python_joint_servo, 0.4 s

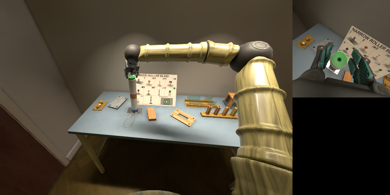R joints 123 34 75 106 74 70 73, 830 -43 354, 71 4 -71, 6 -100 0, 57. Torso joints 613. Head -11 34. Camera 138 -17 610, 81 -16 -56, -19 -98 0
arm.servo_j([2.141, 0.596, 1.311, 1.851, 1.295, 1.221, 1.278])
arm.gripper.move(0.057)
torso.move(0.613)
head.move(-0.191, 0.592)

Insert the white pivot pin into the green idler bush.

arm.servo_j([2.176, 0.586, 1.334, 1.906, 1.316, 1.294, 1.358])
